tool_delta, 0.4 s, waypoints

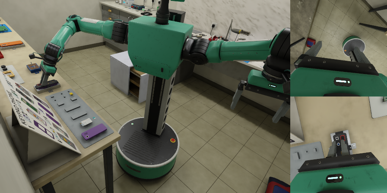R -557 611 916, -36 89 -28, -65 -2 76, 16. L 366 330 422, 0 100 0, -90 0 43, 110. Base. Camera 1521, 5 58 81, 100 -9 0

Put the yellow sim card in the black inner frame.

R503501493500500500503 L500500500 B500500500
